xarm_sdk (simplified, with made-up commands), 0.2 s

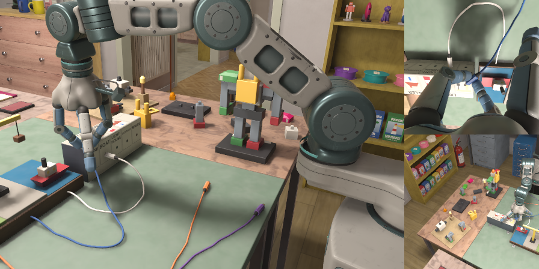R 694 220 109, 8 -5 -100, 55 83 0, 9, tips 0 -13 157, 119 0 142, 0 14 157, -119 0 142. Base. Camera 74 662 460, 52 -75 -41, -81 -58 3
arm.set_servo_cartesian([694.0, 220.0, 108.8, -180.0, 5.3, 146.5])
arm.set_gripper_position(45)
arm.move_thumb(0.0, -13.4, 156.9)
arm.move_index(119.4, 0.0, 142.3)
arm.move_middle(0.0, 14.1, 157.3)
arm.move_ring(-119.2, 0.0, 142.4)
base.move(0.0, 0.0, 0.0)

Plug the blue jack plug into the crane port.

arm.set_servo_cartesian([682.5, 211.0, 114.7, -179.9, 7.1, 153.6])
arm.set_gripper_position(0)
arm.move_thumb(0.0, -11.2, 155.9)
arm.move_index(116.4, 0.0, 144.3)
arm.move_middle(0.0, 10.3, 155.4)
arm.move_ring(-116.3, 0.0, 144.4)
